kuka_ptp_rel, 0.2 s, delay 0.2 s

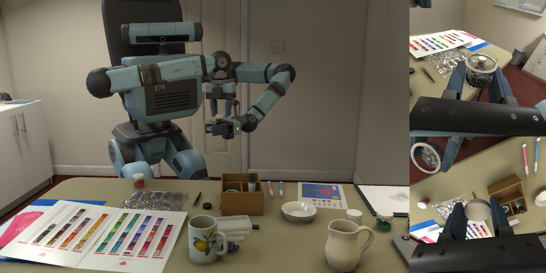R joints 94 26 -84 88 93 -97 -61, 635 -108 267, 0 0 -100, 83 56 0, 39. L joints 90 24 -114 98 -138 -32 -140, 540 -81 185, -10 -99 0, -99 10 0, 39. Torso joints 182. Camera 1594 -880 505, -78 57 -25, 59 80 -3

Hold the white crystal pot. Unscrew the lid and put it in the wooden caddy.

R: PTP_REL {A1 -0.43, A2 -0.84, A3 -0.30, A4 -3.86, A5 -0.61, A6 0.42, A7 20.05}
R: GRIP(29.1)
L: PTP_REL {A1 -0.16, A2 -0.03, A3 -0.02, A4 -0.08, A5 -0.04, A6 -0.03, A7 -0.13}
L: GRIP(0.3)
SET_torso({t1 1.8})
